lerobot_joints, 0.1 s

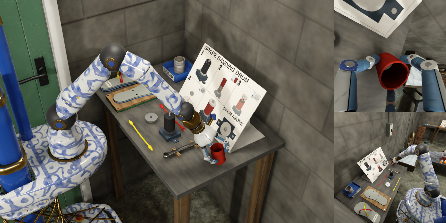R joints 29 34 -8 103 25 9 37, 555 -350 50, 46 -32 -83, -15 -95 29, 52, tips 0 -34 146, 28 16 145, -31 19 146. Torso joints 492. Base. Camera -240 -1244 1248, 41 65 -64, 85 -53 0
{"j1.pos": 28.9, "j2.pos": 34.2, "j3.pos": -8.2, "j4.pos": 103.2, "j5.pos": 25.1, "j6.pos": 9.4, "j7.pos": 36.7, "grip.pos": 36, "thumb_x.pos": 0.0, "thumb_y.pos": -34.0, "thumb_z.pos": 145.9, "index_x.pos": 27.5, "index_y.pos": 15.5, "index_z.pos": 145.0, "middle_x.pos": -30.5, "middle_y.pos": 19.4, "middle_z.pos": 146.3, "t1.pos": 491.5, "forward.pos": 0.0, "left.pos": 0.0, "turn_left.pos": 0.0}

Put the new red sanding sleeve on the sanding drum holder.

{"j1.pos": 25.9, "j2.pos": 29.8, "j3.pos": -11.2, "j4.pos": 103.9, "j5.pos": 23.7, "j6.pos": 14.1, "j7.pos": 37.6, "grip.pos": 26, "thumb_x.pos": 0.0, "thumb_y.pos": -26.7, "thumb_z.pos": 143.8, "index_x.pos": 21.9, "index_y.pos": 13.1, "index_z.pos": 143.7, "middle_x.pos": -21.0, "middle_y.pos": 10.9, "middle_z.pos": 143.4, "t1.pos": 491.6, "forward.pos": 0.0, "left.pos": -0.1, "turn_left.pos": 0.0}
